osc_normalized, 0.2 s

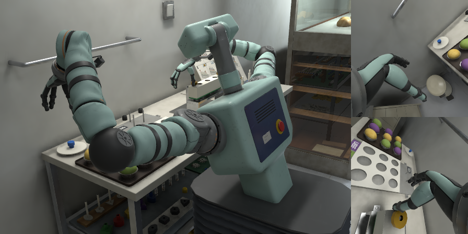R 487 -238 163, 0 0 -100, 54 84 0, 68, tips 19 0 105, 20 80 105, 5 80 105. L 419 422 272, 0 0 -100, -100 -9 0, 81, tips 13 10 103, 18 -89 104, 3 -90 105. Base. Camera -379 952 592, 57 -74 -37, -80 -60 -4

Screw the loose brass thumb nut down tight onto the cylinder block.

[0.050, -0.009, -0.001, 0.000, 0.000, 0.000, -0.57, -0.016, 0.003, 0.000, 0.000, 0.000, 0.000, 0.000, 0.000, 0.000, 0.000, 0.000, 0.000, 0.000, 0.000, 0.000, -1.00, 0.000, 0.000, 0.000, 0.000, 0.000, 0.000, 0.000, 0.000, 0.000, 0.000, 0.000, 0.000]
